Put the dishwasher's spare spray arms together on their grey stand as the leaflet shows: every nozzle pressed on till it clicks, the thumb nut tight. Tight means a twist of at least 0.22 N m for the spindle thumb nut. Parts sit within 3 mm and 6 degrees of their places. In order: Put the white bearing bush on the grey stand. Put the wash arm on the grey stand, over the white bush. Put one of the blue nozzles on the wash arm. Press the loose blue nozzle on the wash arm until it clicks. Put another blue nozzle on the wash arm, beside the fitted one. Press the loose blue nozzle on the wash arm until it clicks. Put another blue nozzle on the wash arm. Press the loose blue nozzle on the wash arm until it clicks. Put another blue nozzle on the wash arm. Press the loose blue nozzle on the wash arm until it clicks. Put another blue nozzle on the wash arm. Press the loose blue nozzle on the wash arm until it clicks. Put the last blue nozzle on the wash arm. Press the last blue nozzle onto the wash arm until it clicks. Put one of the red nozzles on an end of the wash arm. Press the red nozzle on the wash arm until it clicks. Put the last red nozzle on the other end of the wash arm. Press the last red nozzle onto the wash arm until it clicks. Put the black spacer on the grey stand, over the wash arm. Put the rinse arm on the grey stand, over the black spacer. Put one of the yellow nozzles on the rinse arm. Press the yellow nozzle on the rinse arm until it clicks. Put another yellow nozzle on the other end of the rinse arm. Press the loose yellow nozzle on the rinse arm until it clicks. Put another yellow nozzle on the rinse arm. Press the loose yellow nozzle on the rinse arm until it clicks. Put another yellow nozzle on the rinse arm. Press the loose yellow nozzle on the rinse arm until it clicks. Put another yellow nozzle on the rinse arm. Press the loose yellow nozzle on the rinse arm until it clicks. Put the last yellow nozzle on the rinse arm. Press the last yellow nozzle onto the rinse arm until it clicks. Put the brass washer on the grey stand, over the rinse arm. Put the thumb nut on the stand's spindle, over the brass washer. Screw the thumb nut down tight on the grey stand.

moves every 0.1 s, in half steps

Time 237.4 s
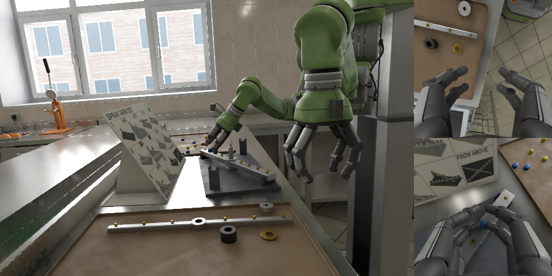C511 R507560506443579522536500593007t518488647i518511646m482512647r482487647e596536542 L556544371500600500599500516055t519536646i518465646m482464646r482535646e596509430

R504524504
R504528506
R502526506
hold
hold
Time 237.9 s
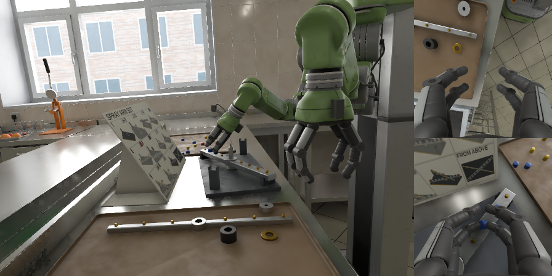C511 R507561506443579521536501593007t518488647i518511646m482513646r482487646e596537542 L556544371500600500599500516055t519536646i518465646m482464646r482535646e596509430

R500510506r500502501
R502498506
R502490506m500499501
R502488506r500503500
R502494504m500499500
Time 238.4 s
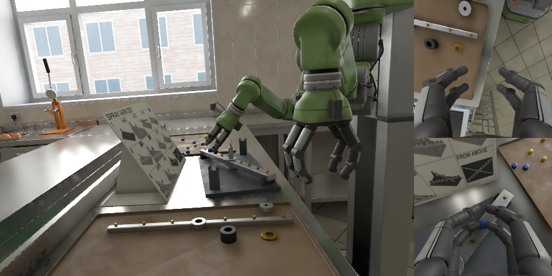C511 R507559506444580522536500593007t518488647i518511646m482512647r482487647e596536542 L555544371500600500599500516055t519536646i518465646m482464646r482535646e596509430

R502504504r500503499
R502514502r500504499
R502520502
R500524502m500501500
R500530504r500505499
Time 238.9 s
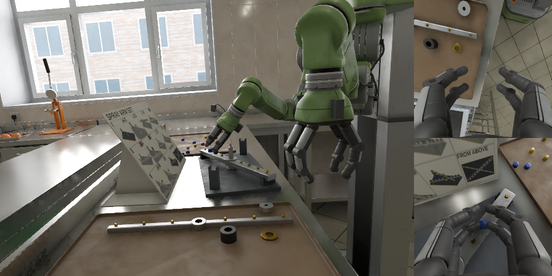C511 R507561506443579521536501593007t518488647i518511646m482513647r482487647e596537542 L556544371500600500599500516055t519536646i518465646m482464646r482535646e596509430

R500530506r500504499
Rm500498500
hold
Rm500497500
R500524506t500497500i500504501m500499500r500501501
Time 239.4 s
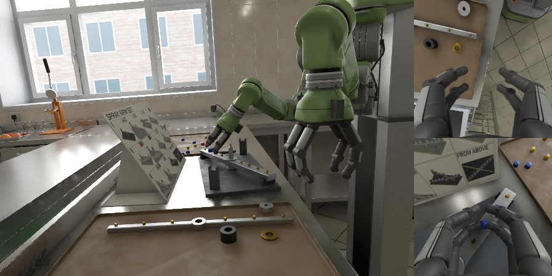C511 R507561506443579521536501593007t518488647i518511646m482514646r482488646e596537542 L556544371500600500599500516055t519536646i518465646m482464646r482535646e596509430

R501508508t500492500i500509501m500505500r500495501
R501490512m500507500r500493501
R501480510i500506500m500508501r500493501
R502472506m500504500r500494500
R504476502m500501500r500497500
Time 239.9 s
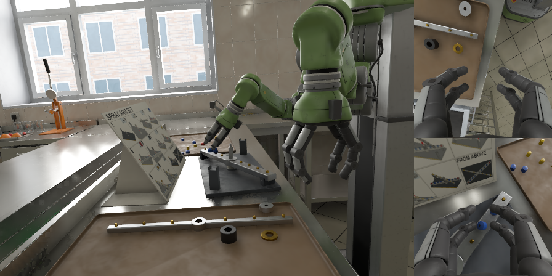C511 R507558507444580522536500593023t518480647i518520647m482521647r482480647e596535542 L555544371500600500599500515055t519536646i518465646m482464646r482535646e596509430

R504486502m500499500r500499500
Rr500501500
hold
hold
hold
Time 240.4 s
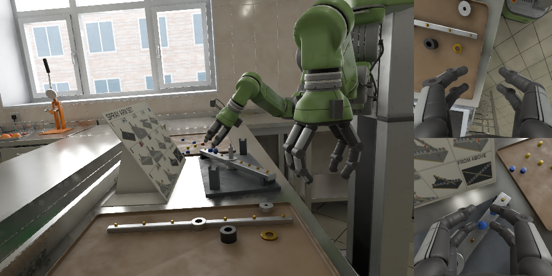C511 R507556507444580522536500593024t518480647i518520647m482520647r482480647e595535542 L555544371500600500599500516055t519536646i518465646m482464646r482535646e596509430

R504496506t500502500i500498500m500498500r500502500
R505494510t500505498i500493498m500494498r500506498
R505498512t500501500i500498500m500498500r500502500
R507504512
R505510508
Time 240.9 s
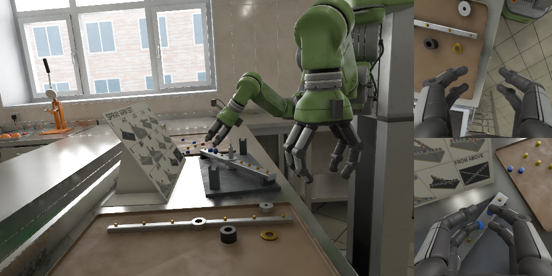C511 R508556509444580522536500593019t518482647i518517647m482517646r482482646e596535543 L556544371500600500599500516055t519536646i518465646m482464646r482535646e596509430

R502514504
R502510504
R504504504
R504504506
R505504508
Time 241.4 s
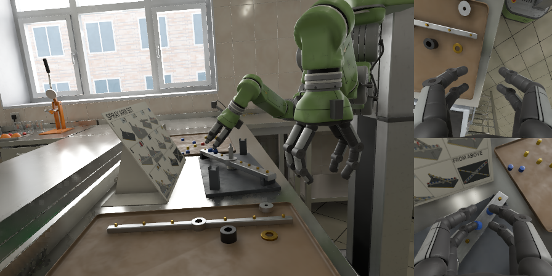C511 R508558509443579522536501593020t518482647i518518647m482518647r482480647e597537544 L556544371500600500599500516055t519536646i518465646m482464646r482535646e596509430

R505504510
R505506508r500503499
R502510506r500504499
R502510504r500505499
R504502504
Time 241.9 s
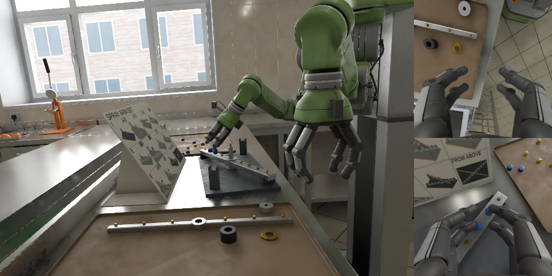C511 R508558510443579521537501593020t518482647i518518647m482518647r482479647e597537544 L556544371500600500599500516055t519536646i518465646m482464646r482535646e596509430

R504496504r500506499
R502490502r500506499
R500486496r500506499
R497486486r500502500
R495492480r500498500
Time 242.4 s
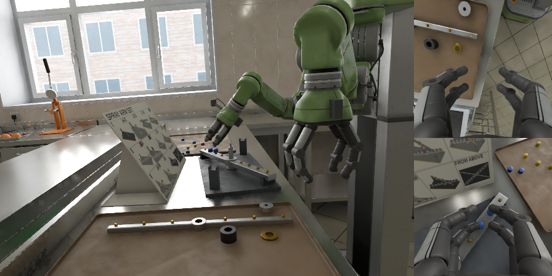C511 R507556508444580522536500593020t518482647i518518647m482518647r482485646e596535543 L555544371500600500599500516055t519536646i518465646m482464646r482535646e596509430

R497496486
R500498496
hold
hold
R502502502t500503500i500497500m500497500r500502501
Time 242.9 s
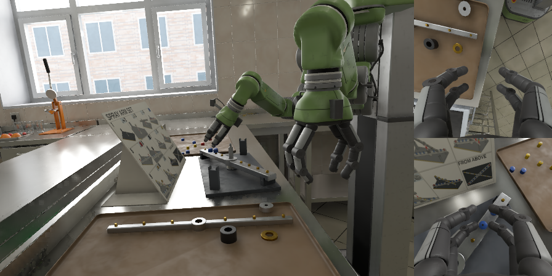C511 R507556507444580522536500593020t518482647i518518647m482518647r482483646e595534541 L556544371500600500599500516055t519536646i518465646m482464646r482535646e596509430

R502504502t500506500i500495500m500495500r500504501
R502504502i500495500
R502502502t500506500i500495500m500495500r500506500
R502502502t500506500i500495500m500495500r500506500
R502504502t500505500i500495500m500495500r500506500
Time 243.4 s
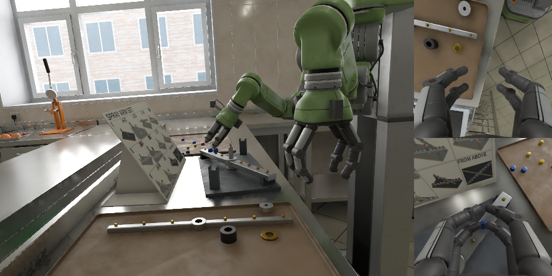C511 R507557506444580522536500593004t518491647i518511647m482511647r482489647e595535541 L555544371500600500599500516055t519536646i518465646m482464646r482535646e596509430

R502508502t500506500i500495500m500495500r500506500
R502510502i500494500m500495500r500506500
R504514502t500504498i500494498m500494498r500506497
R504518502t500506496i500490495m500490495r500511494
R504524502t500503498i500494497m500493497r500507496
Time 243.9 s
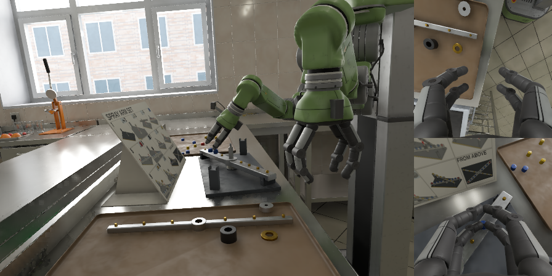C511 R507559507443579522536501593000t518494646i518506646m482510647r482492647e596536542 L556544371500600500599500516055t519536646i518465646m482464646r482535646e596509430

R504526502i500496498m500494498r500506498
R504528502i500497498m500493497r500505498
R502530504
R502532504t500502499
hold
hold
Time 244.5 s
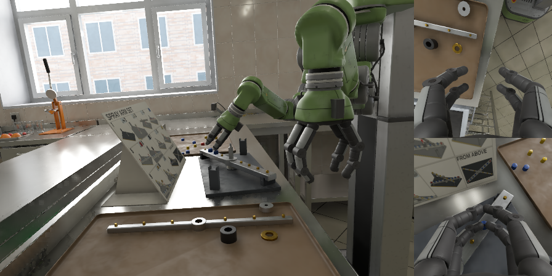C511 R507560506442579521536501593000t518494646i518507646m482511647r482494645e596537542 L556544371500600500599500515055t519536646i518465646m482464646r482535646e596509430

R502510504t500500499i500499499m500494498r500502500
R502490504t500490500i500508500m500504499r500492501
R503466510t500480501i500519501m500515500r500482502
R501442520t500479501i500521501m500520501r500478501
R499436544
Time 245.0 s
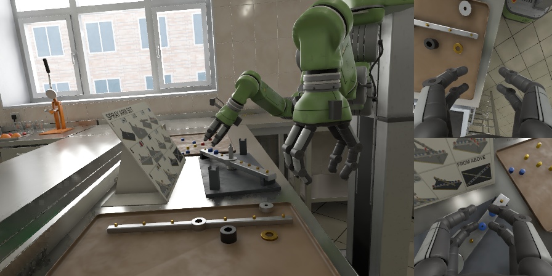C511 R507553508444580522536500593028t518477647i518521647m482521646r482480647e595534542 L555545371500600500599500516055t519536646i518465646m482464646r482535646e596509430

R492438569500502500500
R486454587500504500500
R478470596500504500500
R474484600502504500500
R474494600502506500500
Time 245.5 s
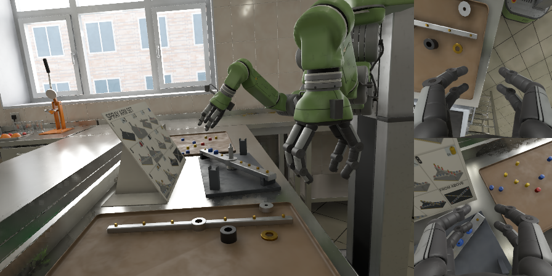C511 R502543531444580523538500592042t518471647i518529647m482529647r482471647e594532551 L555544371500600500599500516055t519536646i518465646m482464646r482535646e596509430

R474502600500506500500
R472506600500504500500
R472510600502504500500
R472514600500506502500
R470516598
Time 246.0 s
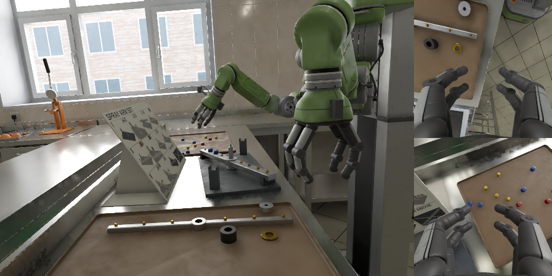C511 R494545558445580525543500591042t518471647i518529647m482529647r482471647e592534561 L556544371500600500599500516055t519536646i518465646m482464646r482535646e596509430

R470520598500504500500
R470522598502504500500
R470522596502504502500
R470524594500504502500
R468526594500504502500
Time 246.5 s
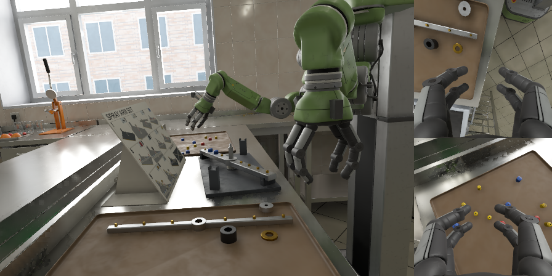C511 R485551585447580527546500589042t518471647i518529647m482529647r482471647e587536570 L556544371500600500599500516055t519536646i518465646m482464646r482535646e596509430

R468528594500504500500
R468528594500504500500
R466530594500504502500
R464530593500504502500
R464530591
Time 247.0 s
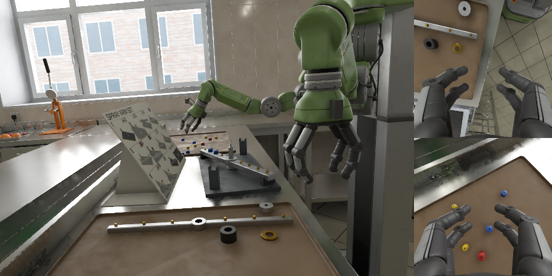C511 R475560610448580529549500587042t518471647i518529647m482529647r482471647e579535579 L556544371500600500599500516055t519536646i518465646m482464646r482535646e596509430

R462532589500502502500
R461532585
R463528577502502502500
R468522560
R475516544
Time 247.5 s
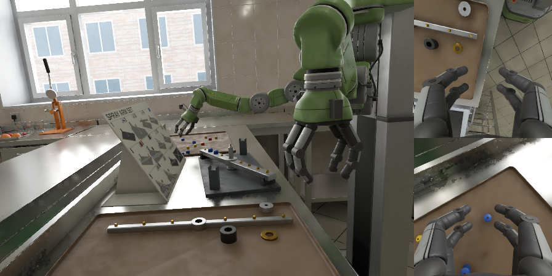C511 R464568632449580531551500586042t518471647i518529647m482529647r482471647e569529589 L555544371500600500599500516055t519536646i518465646m482464646r482535646e596509430

R485506523500500502500
R496500506
hold
hold
hold
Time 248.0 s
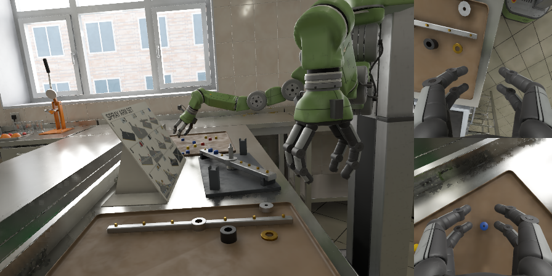C511 R462569635448580531551500586042t518471647i518529647m482529647r482471647e568528591 L556544371500600500599500516055t519536646i518465646m482464646r482535646e596509430

hold
R500500500
hold
R502500500
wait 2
R502498500
R504504500t500506500i500495500m500494500r500505500
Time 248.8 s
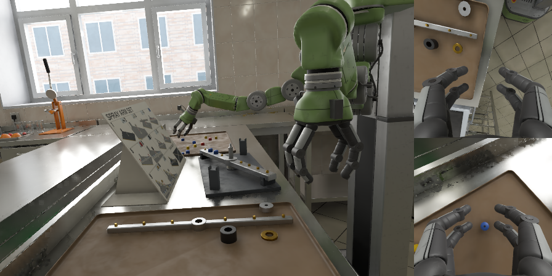C511 R462569635448580531551500586042t518471647i518529647m482529647r482471647e568527591 L556544371500600500599500516055t519536646i518465646m482464646r482535646e596509430

R508512501
R508518501t500506500i500495500r500505500
R506520502t500506500i500495500m500494500r500505500
R504516502t500506500i500495500m500494500r500505500
R502512502t500506500i500495500m500494500r500505500
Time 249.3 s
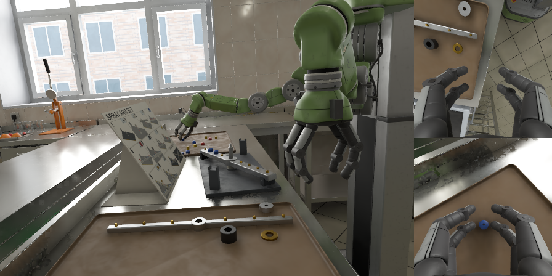C511 R463574634448580531551500586025t518481647i518522647m482521647r482478647e569530591 L556544371500600500599500516055t519536646i518465646m482464646r482535646e596509430

Rt500506500i500495500m500494500r500505500
R502502500t500506500i500495500m500494500r500505500
Rt500506500i500495500m500494500r500505500
Rt500506500i500495500m500494500r500505500
Rt500506500i500495500m500499500r500501500
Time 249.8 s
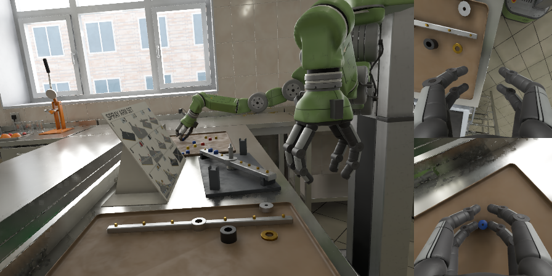C511 R463574635448580531551500586009t518490647i518515647m482515647r482483647e569530591 L556544371500600500599500516055t519536646i518465646m482464646r482535646e596509430

Rt500506500i500495500
Ri500494500r500500499
Ri500494499m500499499
Ri500494500
Rt500502499i500498499m500497499r500502499
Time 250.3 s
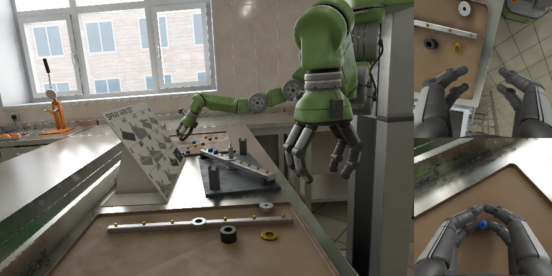C511 R463574635448580531551500586000t518495647i518508647m482516647r482482647e569530591 L556544371500600500599500516055t519536646i518465646m482464646r482535646e596509430

Rt500506497i500494497m500492497r500508498
Rt500505498i500495497m500493498r500506498
R504488498
R507466492
R516444475
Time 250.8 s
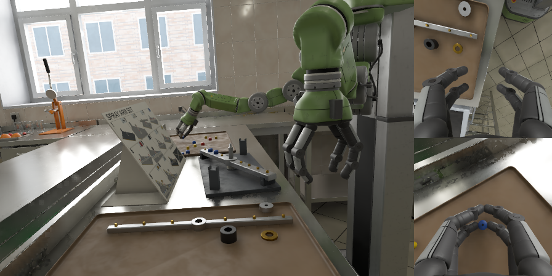C511 R463571634448580531551500586000t518496647i518508647m482515647r482483646e569529590 L555544371500600500599500516055t519536646i518465646m482464646r482535646e596509430

R529438452i500495498
R536442434500502500500
R539450421
R540460413t500503498i500496498
R538466409500502498500
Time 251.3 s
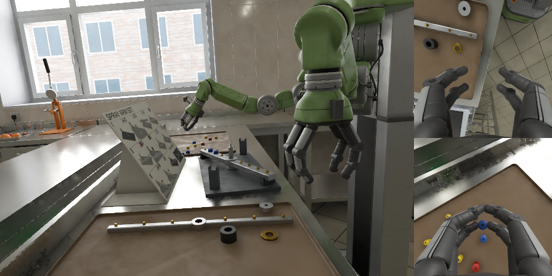C511 R474556613448579531552500586000t518496646i518509646m482515647r482483646e577533581 L556544371500600500599500516055t519536646i518465646m482464646r482535646e596509430

R538474407
R538480405498502500500
R538482405498504500500
R540486403
R538490403500502498500
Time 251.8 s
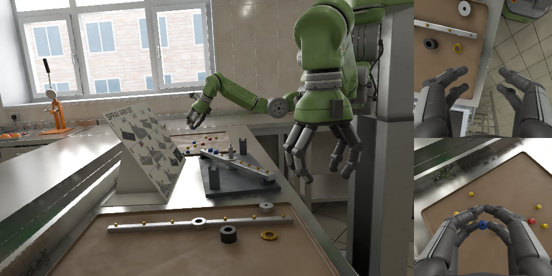C511 R484551586448579532553501585000t518496646i518509646m482515647r482483646e585535570 L556544371500600500599500516055t519536646i518465646m482464646r482535646e596509430

R538494401500502498500
R538496403500502498500t500502498
R538498403500504498500
R536498401t500502499
R536500401
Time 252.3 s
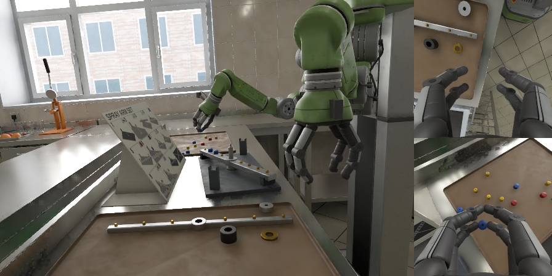C511 R494550559449579534555500583000t518495646i518508646m482515647r482483646e590536560 L556544371500600500599500516055t519536646i518465646m482464646r482535646e596509430

R538502403498502500500
R538504403498504500500i500497499
R536506403
R536506405500502500500
R536508405
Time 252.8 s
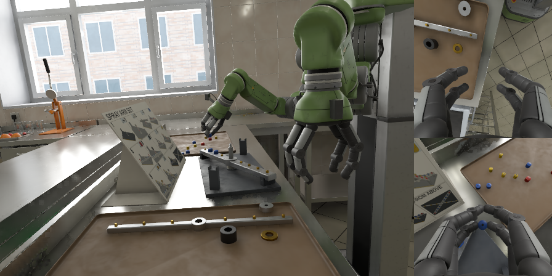C511 R502551535450579535557500582000t518495646i518508646m482515647r482483646e593535550 L556544371500600500599500516055t519536646i518465646m482464646r482535646e596509430

R536510403500502498500
R536510403
R536510405498502500500
R536512407498502500500
R534512414
